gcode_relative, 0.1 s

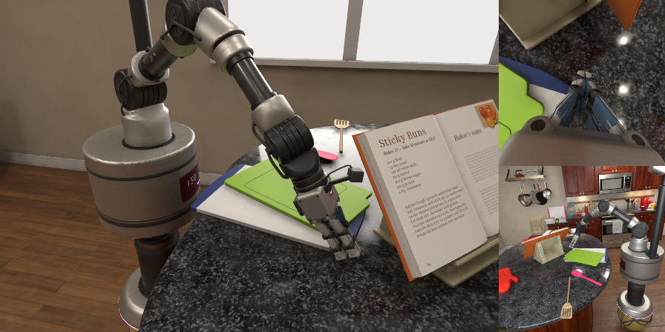R 630 -318 30, 50 -7 -87, -13 -99 1, 0. Camera 576 -896 503, -22 86 -45, 97 24 -1

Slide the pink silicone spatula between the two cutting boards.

G91 G1 X2.5 Y2.0 Z0.0
